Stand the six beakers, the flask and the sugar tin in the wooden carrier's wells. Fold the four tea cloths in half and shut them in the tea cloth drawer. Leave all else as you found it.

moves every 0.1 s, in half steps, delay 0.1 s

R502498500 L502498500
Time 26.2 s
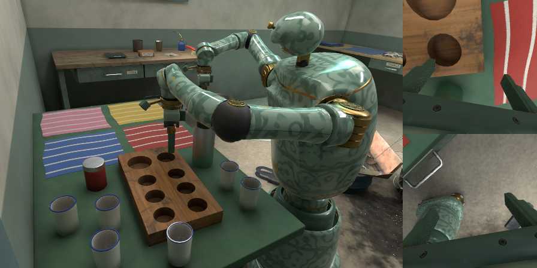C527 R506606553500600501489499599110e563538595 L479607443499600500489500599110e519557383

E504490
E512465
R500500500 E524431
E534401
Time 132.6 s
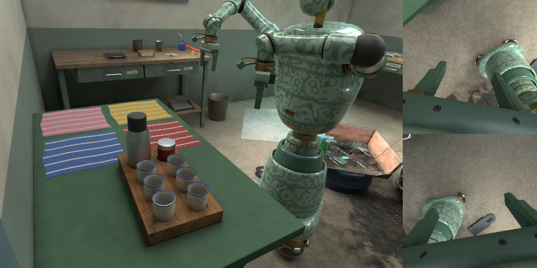C527 R511578600495600498451499587110e555499656 L557583482499600500528500596076e614523437

E577504
E609506
E635507
E652508
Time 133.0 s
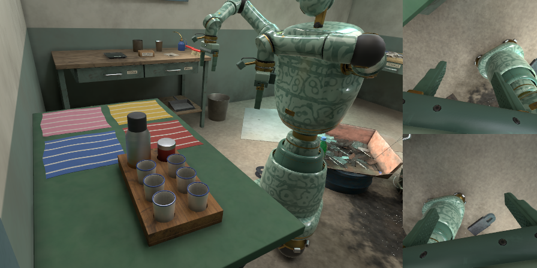C527 R511579600495600498451499587110e555499656 L557583482499600500528500596076e614523437

E658509
E652508
E636507
R502500500 L502498500 E610506
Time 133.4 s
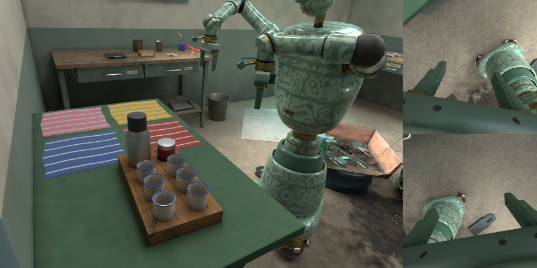C527 R511579600495600498451499587110e555499656 L557583482499600500528500596076e613523437

E576504
hold
hold
hold
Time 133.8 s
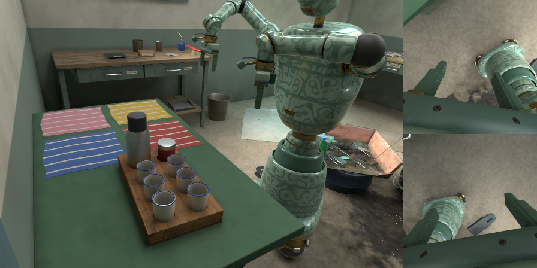C527 R511579600495600498451499587110e555499656 L557582482499600500528500596076e614523437

hold
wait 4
R501502498496504499500
R500508494490510499500e500508506
R498516487482518498500e502516513
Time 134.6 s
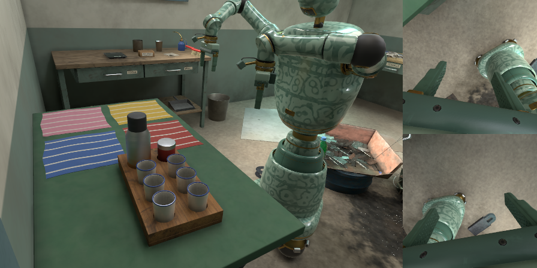C527 R511579600496600497452500588110e555500656 L557582482499600500528500596076e614523437

R497522478476528496500e500526519
R497528470468536494500e498538525
R495530463459546491500e501546530
R494530456452554486500e502554532
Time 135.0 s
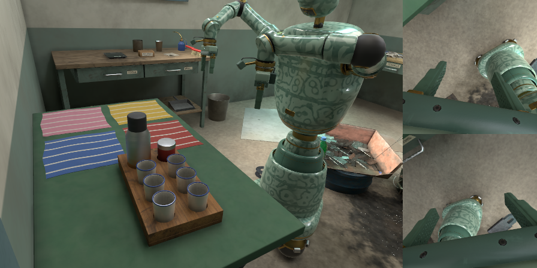C527 R511583595496598481469517594110e554505659 L557582482499600500528500596076e614523437

R490530448447562481500e499564534
R486528441441568474500e498574531
R481526437435576466500e502580532
R477522436432582457500
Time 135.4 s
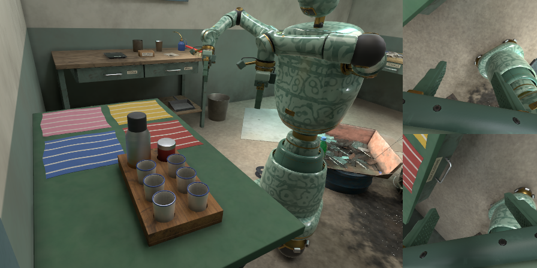C527 R509589586495588453507547588110e554517666 L557582482499600500528500596076e614523437

R473518436428584449500
R470520439425586441500
R468522445423586433500
R468528451421586426500
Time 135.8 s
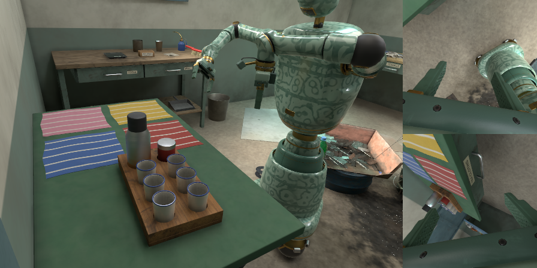C527 R503595571479556420572564526110e554537670 L557582482499600500528500596076e614523437

R470536456421582421500
R477544461421578419500
R488556467425574416500e502606469
R500564468428570417500e501598460
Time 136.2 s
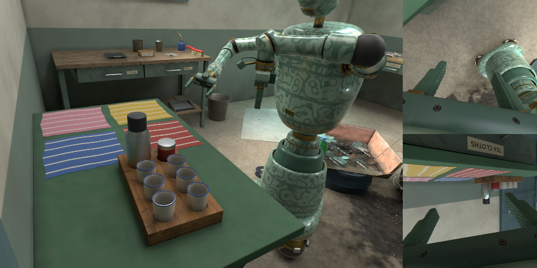C527 R497602562453528417588508453110e554560668 L557582482499600500528500596076e614523437

R511568466431566422500e499592451
R525574464436560426500e501588446
R538572462443556431500e501580441
R547568461449550437500e501570441
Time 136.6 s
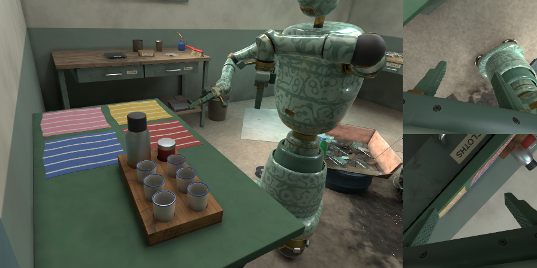C527 R499616555431524432543438434110e555579658 L557582482499600500528500596076e614523437

R553560461456544443500e500562441
R557554462463540452500e502554442
R558546464470534458500e501544446
R555534468473528466500e502536450
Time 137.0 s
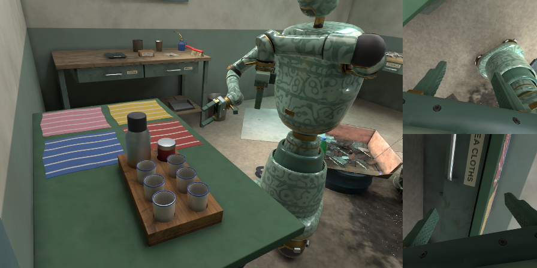C527 R510629547423536447491412454110e555593646 L557583482500600500528500596076e614523437

R549528474480524472500e501530458
R541518478484520478500e502524463
R533514482489514484500e501516471
R525508487493508489500e502510482
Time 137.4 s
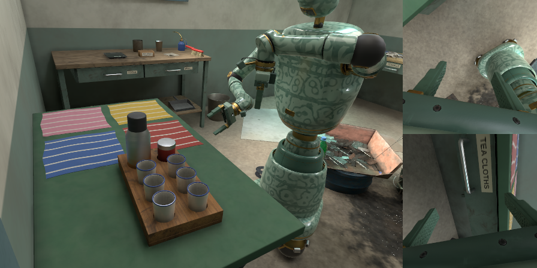C527 R520635541423544455465411472110e556599637 L557583482500600500528500596076e614523437

R513504494496504494500e501506490
hold
hold
hold
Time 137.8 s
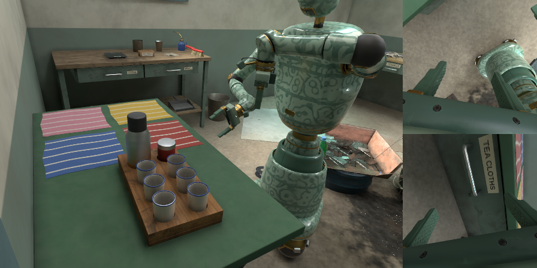C527 R523637539423547456459412477110e556601634 L557583482499600500528500596076e614523437

hold
R500500500500500500478
R495502496
R487506487500500500464
R472516476
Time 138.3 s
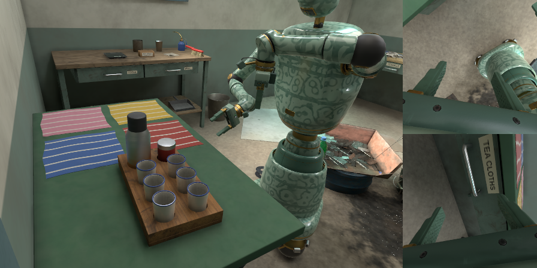C527 R522637539423547456459412477074e556601634 L557582482499600500528500596076e614523437

R459524465500500500478
R447530455
R442534451e476502444
R444532452e476498444
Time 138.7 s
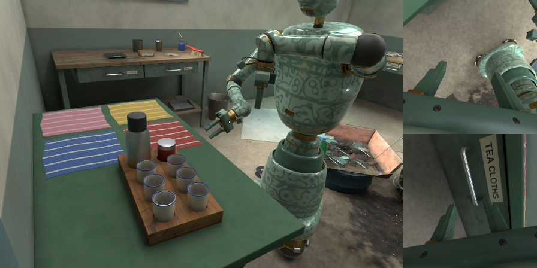C527 R515642532423547456459412477044e553602627 L557582482499600500528500596076e614523437

R451528458
R466520470501500498500
R480512483
hold
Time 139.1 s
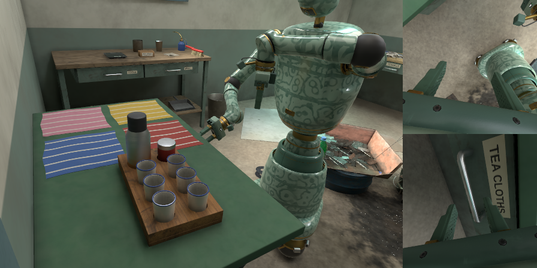C527 R504648523423547457459412477044e550602617 L557582482499600500528500596076e614523437

R498500499
hold
hold
R497502497500500500497
R489504494500500500493
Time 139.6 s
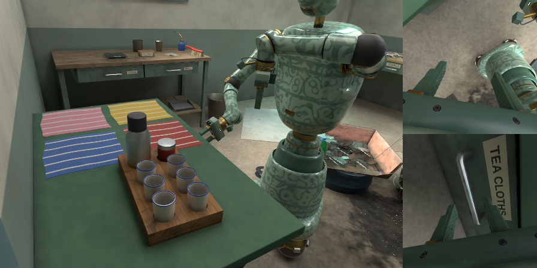C527 R503648522423547457459412477042e550602615 L557582482499600500528500596076e614523437

R479510487
R472516482
R467518479
R468516481
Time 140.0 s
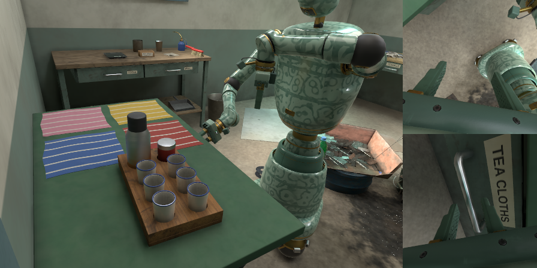C527 R498651519423547457459412477037e549602612 L557582482499600500528500596076e614523437

R475512486
R484506491
hold
hold
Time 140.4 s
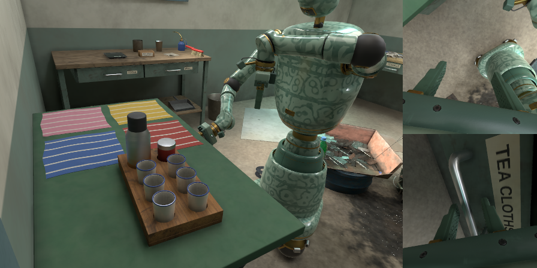C527 R493654516423547457459412477037e548601606 L557582482499600500528500596076e614523437

hold
R500500500
R500500500499500502463
hold
hold
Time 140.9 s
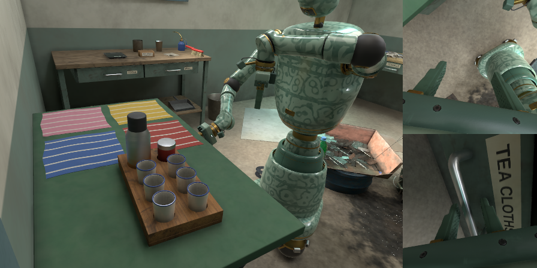C527 R493654516423547457459412477020e548601606 L557582482499600500528500596076e614523437

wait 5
R500494500
hold
hold
R502492501
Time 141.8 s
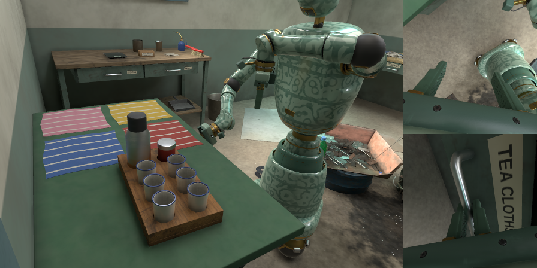C527 R493654516423547457460412476012e548601606 L557583482500600500528500596076e614523437

R504492501
R509492503
R513494506
R520494511
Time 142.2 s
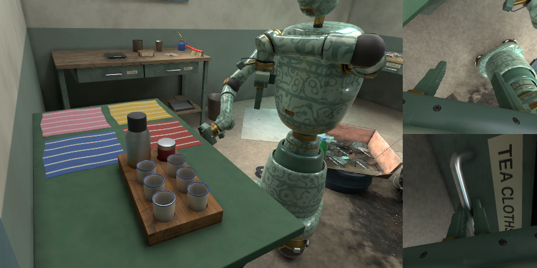C527 R493654516423547457460412475012e548601606 L557583482500600500528500596076e614523437

R525494513
R530494516497500501500
R534494518
R539494521
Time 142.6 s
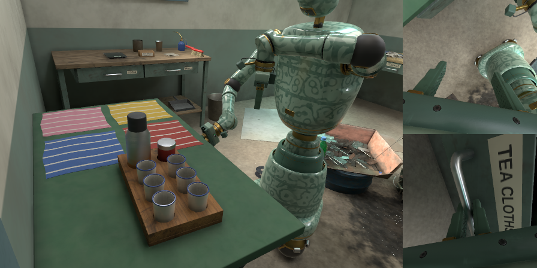C527 R497654518423546456460411476012e549602609 L557583482500600500528500596076e614523437

R544494525
R548494526
R550496527
R550496527
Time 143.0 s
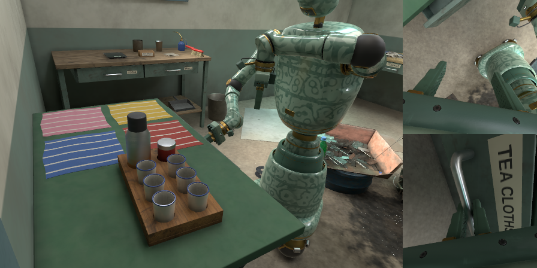C527 R506654523423546456461411476012e553604615 L557583482500600501528500596076e614523437

R551496530
R551496530
R551496530
R549496529
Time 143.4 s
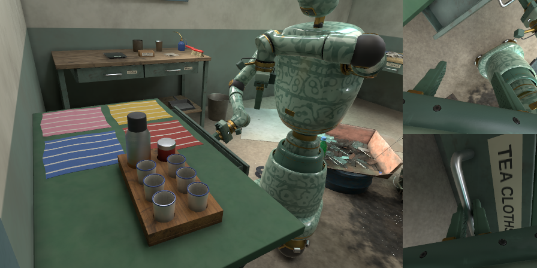C527 R516654529423546456461411476012e557606621 L557583482500600501528500596076e614523437

R549496529
R549498529
R549498529
R549498529500502500500
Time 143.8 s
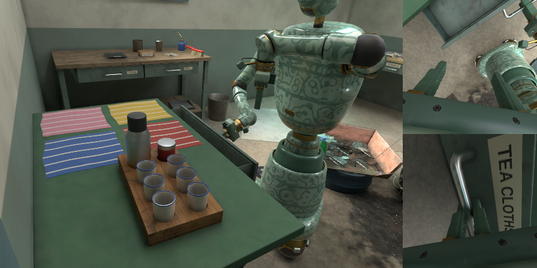C527 R525654534423546456461411476012e562608627 L557583482500600501528500596076e614523437

R546498526
R541498524
R535498520
R528498518
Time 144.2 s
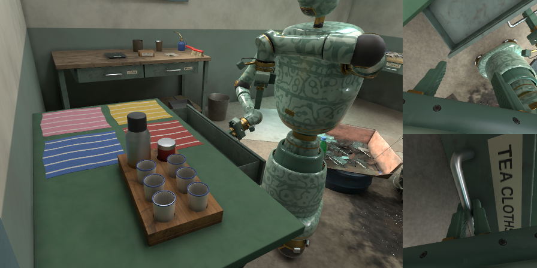C527 R533654538423546456461411476012e567608631 L557583482500600500528500596076e614523437

R523498514
R516498509
R510498508
hold
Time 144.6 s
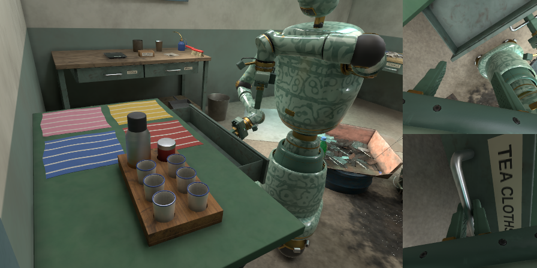C527 R536654540423546456461411476012e569609633 L557583482500600500528500596076e614523437

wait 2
R510498508
R514498509
R516498509
R516498509
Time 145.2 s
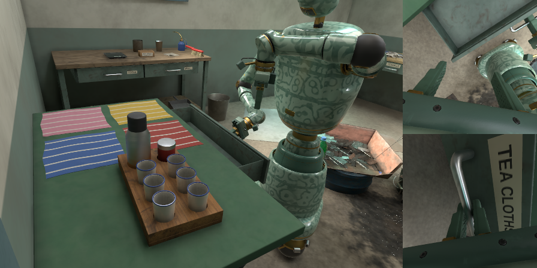C527 R537654541423546456461411476012e570609634 L557583482500600500528500596076e614523437

R516498509
R517498512
R517498512
R517498512
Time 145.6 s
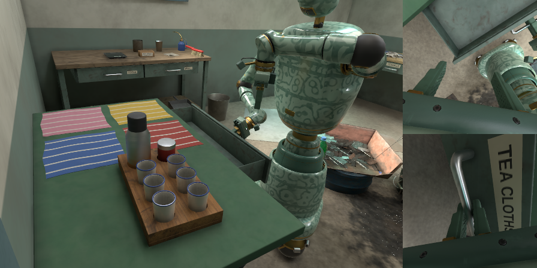C527 R539654542423546456461411476012e571609635 L557583482500600500528500596076e614523437

R516498509
R516498509
R516498509
R517498512
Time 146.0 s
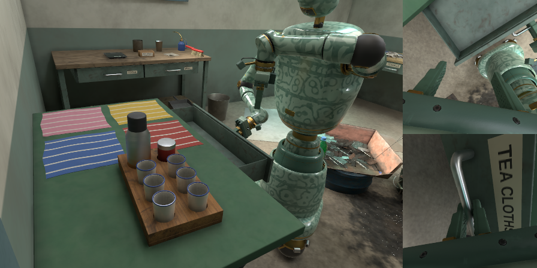C527 R541654543423546456461411476012e572609636 L557583482500600500528500596076e614523437

R517498512
R516498509
R516498509
R518498510
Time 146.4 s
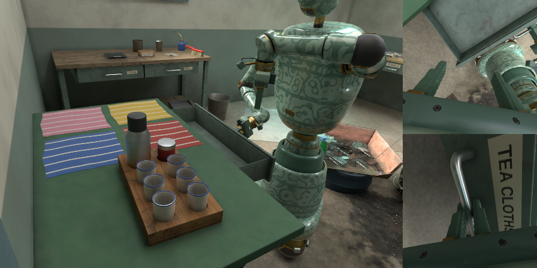C527 R543654544423546456461411476012e574609637 L557583482500600500528500596076e614523437

R517498512
R517498512
R516498509
R516498509
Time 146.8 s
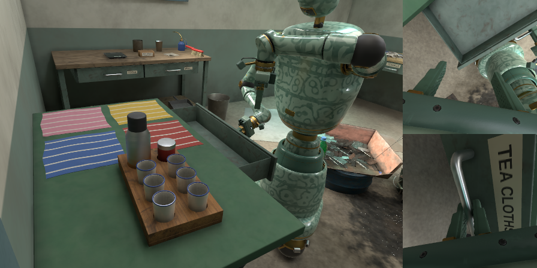C527 R545654545423546456461411476012e575609638 L557583482500600500528500596076e614523437

R518498510
R517498512
R517498512
R515498511
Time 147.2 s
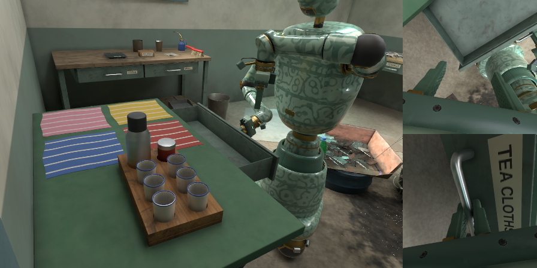C527 R548654547423546456461411476012e576609639 L557583482500600500528500596076e614523437

R516498509
R516498509
R517498512
R517498512
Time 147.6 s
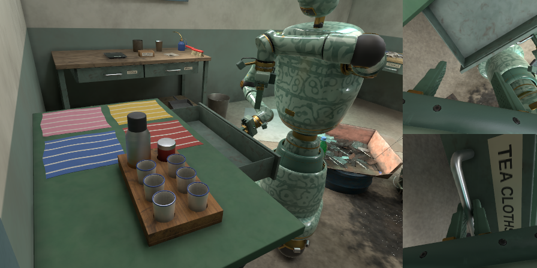C527 R550654548423546456461411476012e577608640 L557583482500600500528500596076e614523437

R517498512
R516498509
R516498509
R515498511
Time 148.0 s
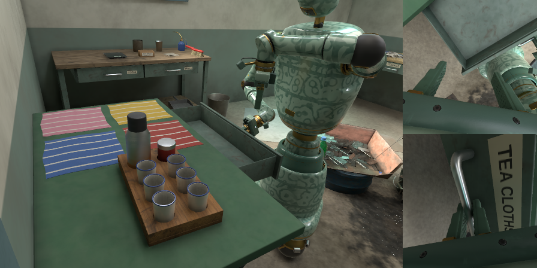C527 R552654549423546456461411476012e579608641 L557583482500600500528500596076e614523437

R517500512
R517500512
R517500512
R515500511
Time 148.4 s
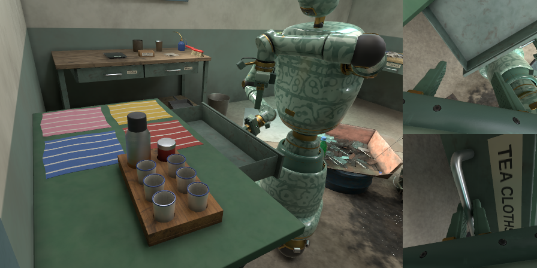C527 R554654551423546456461411476012e580608642 L557583482499600500528500596076e614523437

R515500511
R517500512
R517500512
R517500512
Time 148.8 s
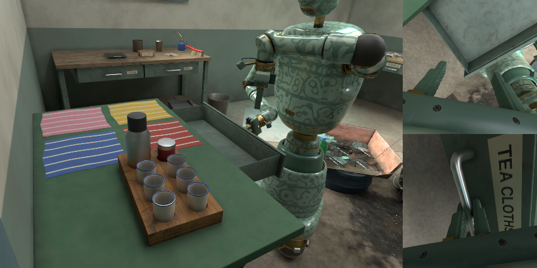C527 R556654552423546456461411476012e581608643 L557583482500600500528500596076e614523437

R517500512
R517500512
R517500512
R517500512
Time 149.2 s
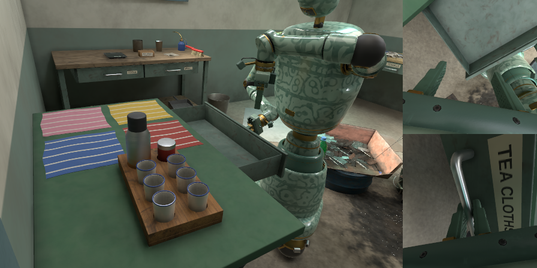C527 R559654553423546456461411476012e583608644 L557583482500600500528500596076e614523437

R517500512
R514500509
R510500508
hold
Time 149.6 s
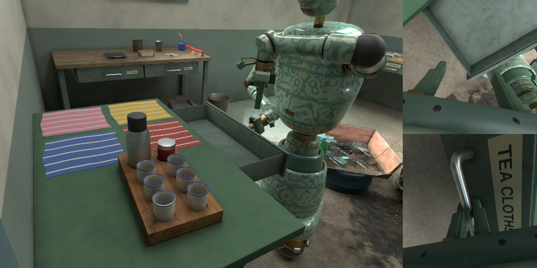C527 R561654554423546456461411476012e584608644 L557583482500600500528500596076e614523437

hold
R502498501500500500500
hold
hold
hold
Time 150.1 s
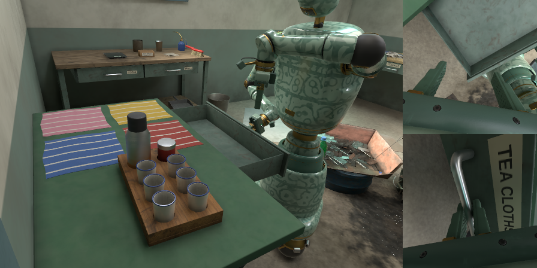C527 R561654554423546456461411476012e584608644 L557582482499600500528500596076e614523437

R502498501500500500534
hold
hold
hold
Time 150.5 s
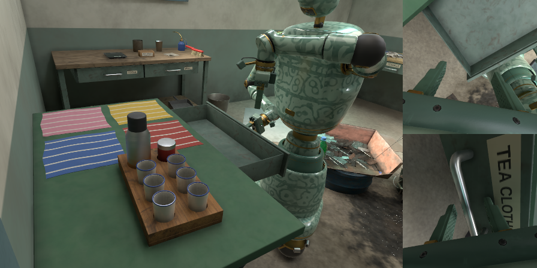C527 R561653554422545456461411476046e584608644 L557582482499600500528500596076e614523437

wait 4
R499502502
hold
R502502501
hold
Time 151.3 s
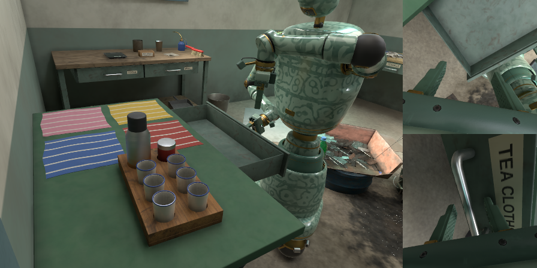C527 R561654554423546456461411476046e584608645 L557582482499600500528500596076e614523437

hold
R500498500
B494500500
B480500500
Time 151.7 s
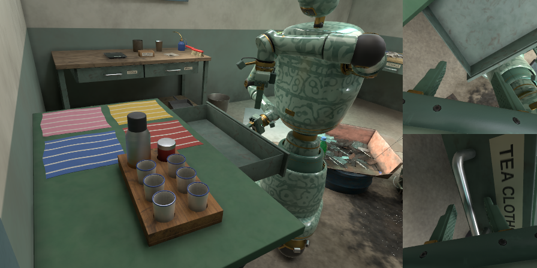C527 R561654554423546456461411476046e584608644 L557583482499600500528500596076e614523437

B464500500
B453500500
B451499500
B458499500
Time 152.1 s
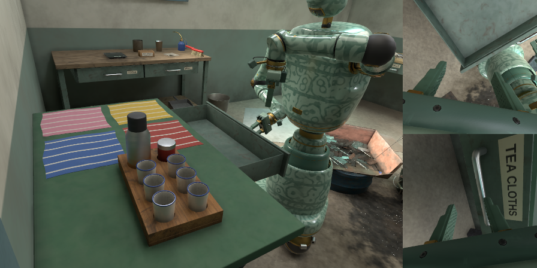C527 R575654562423546456461411476046e595608651 L571582490499600500528500596076e625523443

B472500500
hold
hold
hold
